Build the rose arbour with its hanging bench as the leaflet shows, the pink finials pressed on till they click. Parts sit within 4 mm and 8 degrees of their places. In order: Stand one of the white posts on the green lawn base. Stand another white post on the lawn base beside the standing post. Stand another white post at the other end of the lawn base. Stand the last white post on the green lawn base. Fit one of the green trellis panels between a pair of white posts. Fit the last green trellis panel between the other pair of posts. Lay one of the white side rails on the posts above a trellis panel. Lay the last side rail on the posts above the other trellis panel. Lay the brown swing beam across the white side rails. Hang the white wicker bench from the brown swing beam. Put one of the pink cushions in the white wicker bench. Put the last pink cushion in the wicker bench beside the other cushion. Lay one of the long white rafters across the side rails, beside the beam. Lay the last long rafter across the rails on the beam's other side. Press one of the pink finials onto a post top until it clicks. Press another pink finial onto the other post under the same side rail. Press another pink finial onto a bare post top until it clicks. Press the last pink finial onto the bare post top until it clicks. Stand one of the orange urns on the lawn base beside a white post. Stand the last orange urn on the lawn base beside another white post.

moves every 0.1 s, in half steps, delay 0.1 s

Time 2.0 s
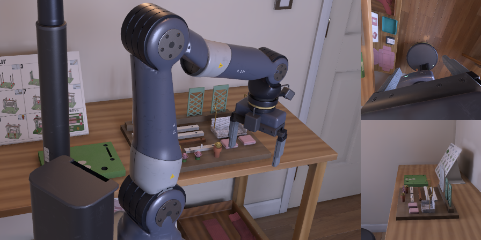C529 R559676521500600499580500440110e496586473

hold
R500498510
R500496527
R495494550
R490492574
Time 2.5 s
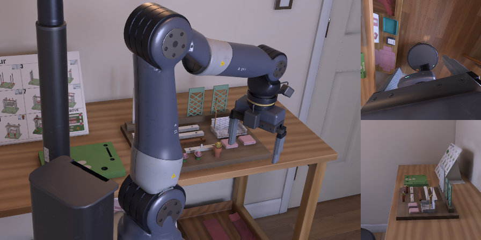C529 R558676527500600499580500440110e499586475

R484490584502500500500
R480490578
R479490562
R482492541
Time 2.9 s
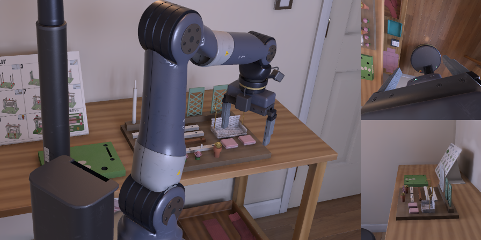C529 R555674543500600499580500440110e503586480

R490496521
R497498507
hold
hold
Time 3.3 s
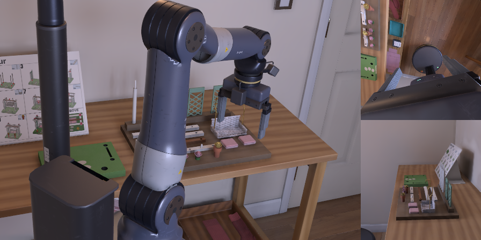C529 R553673547500600500580500440110e505586483

hold
hold
hold
hold
R502500498
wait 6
B501499502
B504497509
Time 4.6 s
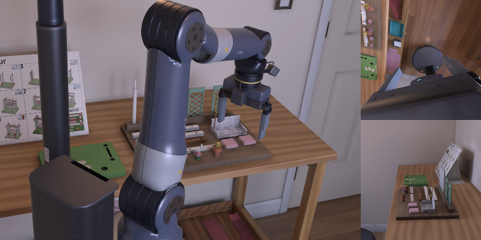C529 R553673547500600500580500440110e505586483

B509493518
B515489528
B520486537
R502500500 B524483546
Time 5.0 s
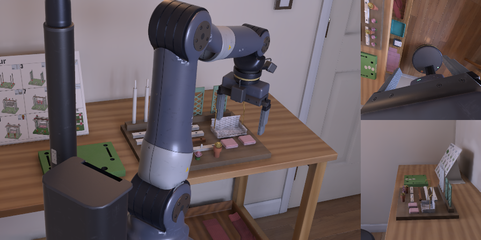C529 R553673554500600500584500446110e510586486

B528480554
B533478562
B535476566
B539474573
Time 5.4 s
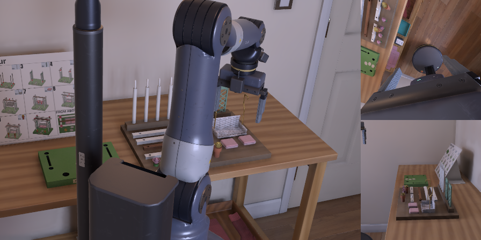C529 R552673569500600500593500462110e521586495

B540473576
B542473580
B543472580
B543472581
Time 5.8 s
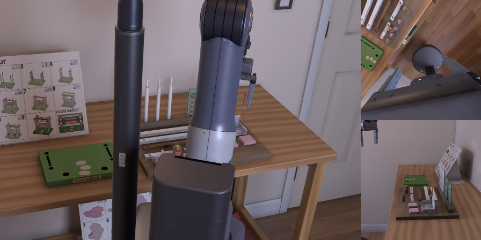C529 R545673589500600500599500485110e533586509

B542472580
B541473577
B541473576
B538475571
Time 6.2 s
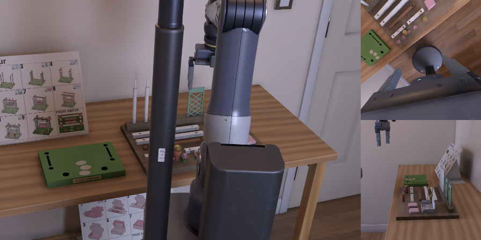C529 R536673604500600500600500506110e540586522

B535477567
B530479559
B526481551
B523484544
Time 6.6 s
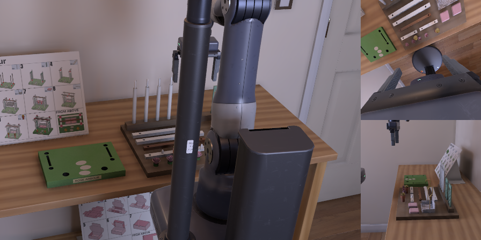C529 R523673618500600500596500527110e545586540

B518487534
B513491525
B508494516
hold
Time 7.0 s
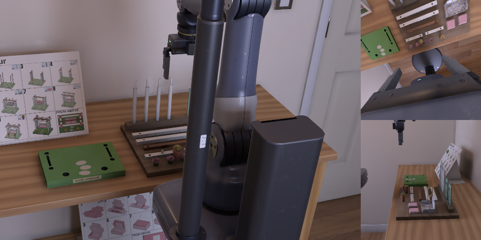C529 R518673622500600500594500534110e545586546

hold
hold
hold
hold
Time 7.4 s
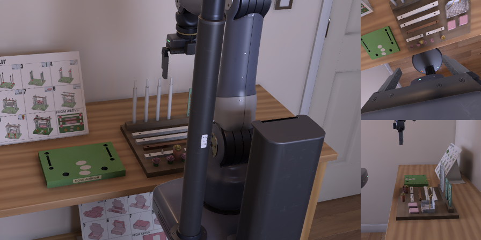C529 R518673622500600500594500535110e545586547

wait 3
R491506514500504500460
R478512531500508500460
R462522551500514500460
R451528566500518500460
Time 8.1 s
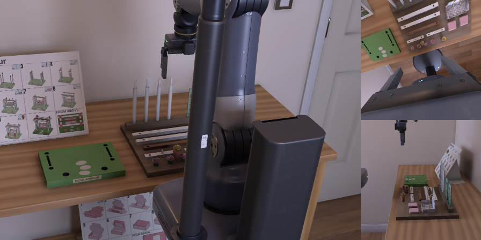C529 R514675627500600500595500531094e542587554

R445532576500522500460
R444532578500522502460
R446532578500522502464
R445532576502522502500
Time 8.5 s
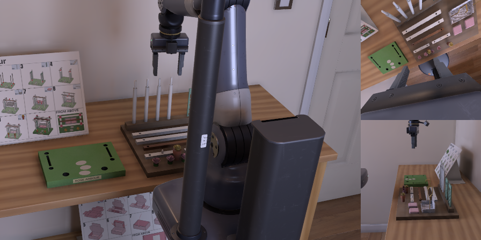C529 R502682643500600499599500515058e533594573

R445532576502520502500
R444532578500520502500
R443532576500522500500
R447532573502522500500
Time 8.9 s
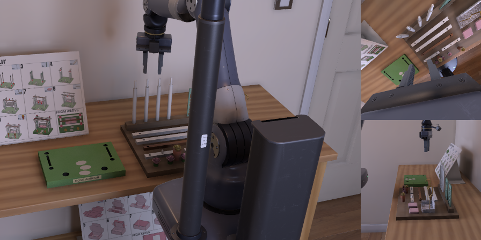C529 R492689658500600499600500501035e526602586

R451536566502520502500
R460538558500516502500
R474534539500510502500
R486528520
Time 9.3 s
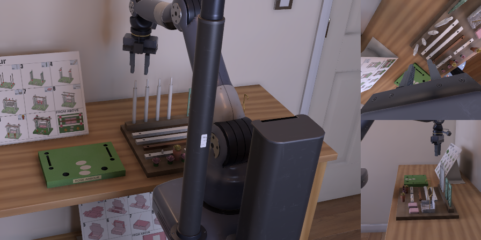C529 R481697673500600499599500487035e518616599

R497512505502502500500
hold
R502498500
hold
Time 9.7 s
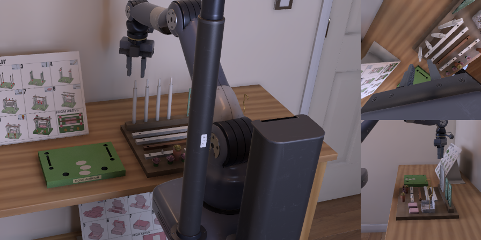C529 R479701676500600500599500484035e516619602

hold
R502498498
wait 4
R503498497
hold
hold
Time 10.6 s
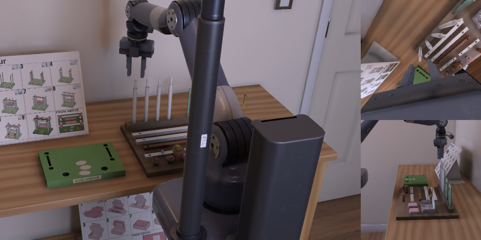C529 R479701675500600500599500484035e516619602

hold
R500514500
R500534502
R500556502
R502568502498500500500
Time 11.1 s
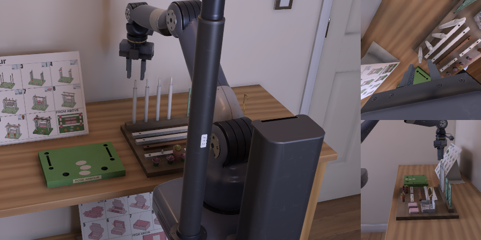C529 R479706676500600500599500484035e515622604

R502566502
R502558500
R502542500
R502526500
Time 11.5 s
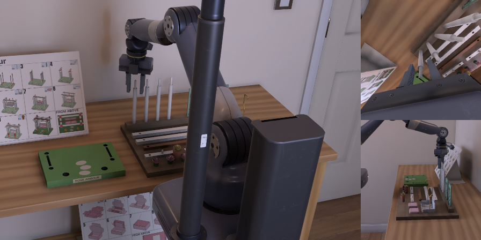C529 R479719676500600499599499484035e514626607

R502512500
R502504498
hold
R502498498500500500474
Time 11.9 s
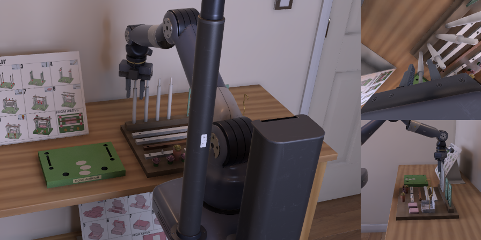C529 R479723676500600499599499484035e514628607

hold
hold
hold
hold
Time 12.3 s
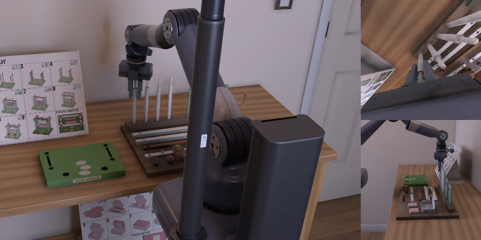C529 R479723676500600499599499484013e514628607

hold
R502498500500500502496
hold
hold
hold
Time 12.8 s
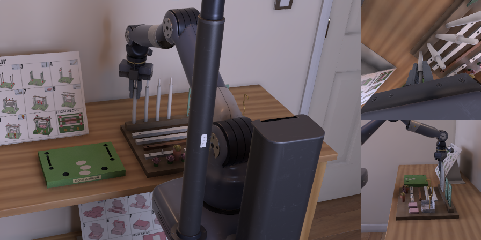C529 R479723676500600499599500484013e514627607

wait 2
R502476498
R502452498
R502430498
R501424496
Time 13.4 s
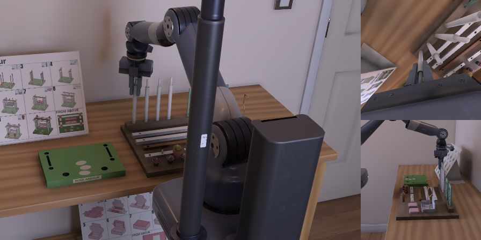C529 R479716676500600499599500484013e515624605

R490436482500494500500
R473460463500488500500
R454480443500486498500
R443494427500484500500
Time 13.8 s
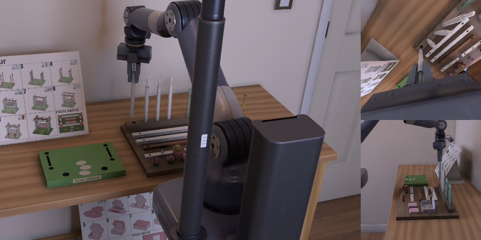C529 R476705672500600499599500488013e515619601

R437502418500484500500
R437504420500484500500
R437506418498484500500
R437508418498484502500
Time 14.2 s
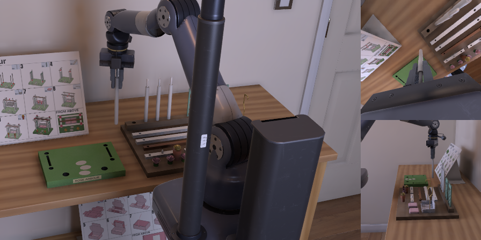C529 R460706654501600499600499502013e508614590

R437506420500484502500
R437504420500486502500
R437506418500486500500
R437506420500484500500
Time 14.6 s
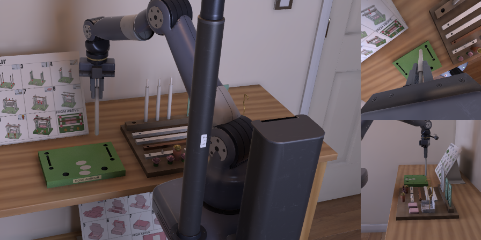C529 R448707639500600499599500512013e503612584

R437506420498484500500
R439506421498484500500
R439508419500484502500
R439508421500486502500
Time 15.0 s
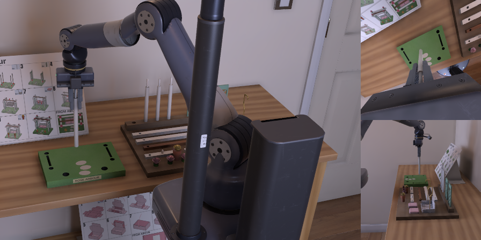C529 R433709622501600499597500524013e496613577

R445510426498486500500
R449516436498486500500
R466522456
R483522477500496502500
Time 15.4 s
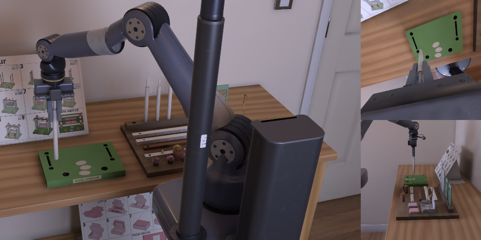C529 R421712606501600499594500534013e489615571

R496512493
hold
hold
R502498500
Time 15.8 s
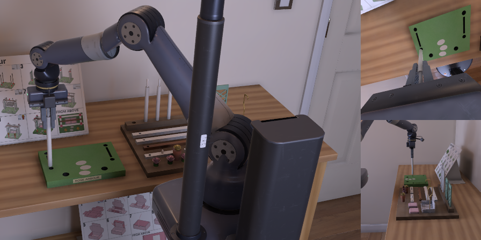C529 R418715603500600499593501536013e487617570

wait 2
R506504501
R508510500
R506512501
R502514502
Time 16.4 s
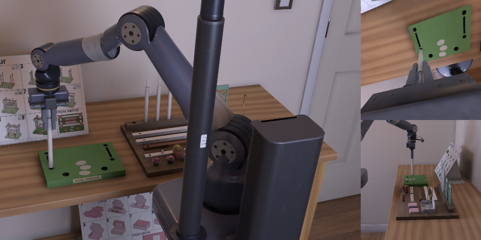C529 R419717603500600499593501536013e487617570

R502518500
R502520500
R502518500
R502512500
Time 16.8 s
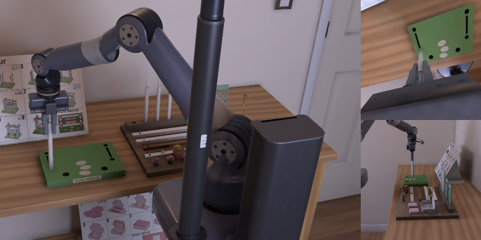C529 R419721603500600499593500536013e485619571

hold
hold
hold
R502498500500500500517
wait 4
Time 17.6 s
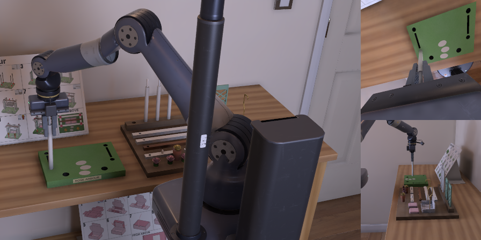C529 R419722604500600499593500536013e485620571

hold
hold
hold
hold
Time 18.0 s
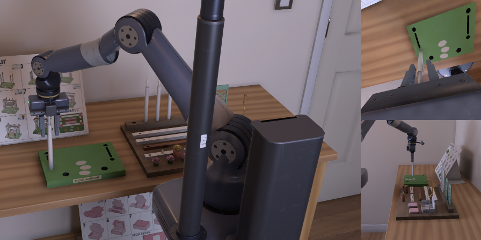C529 R419722604500600499593500536030e485620571

hold
R504480499
R504458499
R504430499
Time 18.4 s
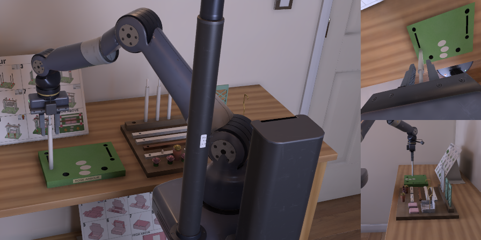C529 R419720604500600499593500536030e485619571

R506414501
R520412516500506500500
R537426537500514500506
R556452559500518500500
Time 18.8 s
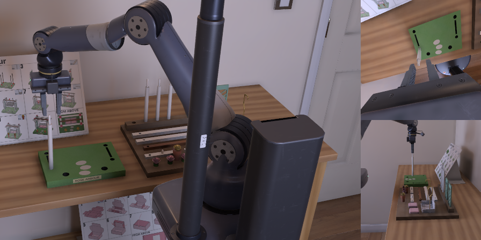C529 R423701607500600499595501531032e493611569

R569470573500518500500
R575486580500516498500
R578494583500514498500
R578498583502514500500
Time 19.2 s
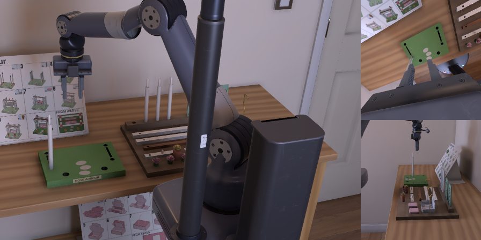C529 R436697622500600499598500520036e500608574

R577498581502516500500
R577498581500514500500
R577500581500514500500
R577500581502514500500
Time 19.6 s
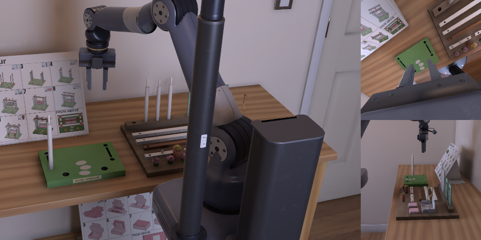C529 R454697642500600499600500508036e509608583

R577498581502514500500
R575498582500514500500
R575498580500516498500
R575498580502516498500
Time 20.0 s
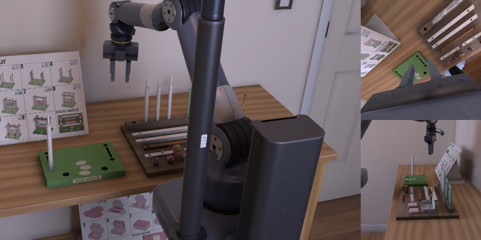C529 R469697658500600499600500499036e513610590

R577500579502514500500
R575506578502514500500
R564512568500512500500
R545518547500508500500
